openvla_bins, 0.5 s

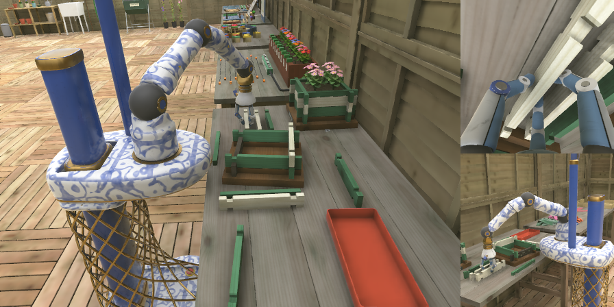R 75 -151 1520, 5 87 48, 100 -4 -3, 29, tips 0 -12 148, 22 15 147, -23 15 147. Base. Camera 661, -5 -87 -49

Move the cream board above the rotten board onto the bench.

128 132 130 128 128 128 45 128 111 134 136 140 130 120 140 130 128 128 128
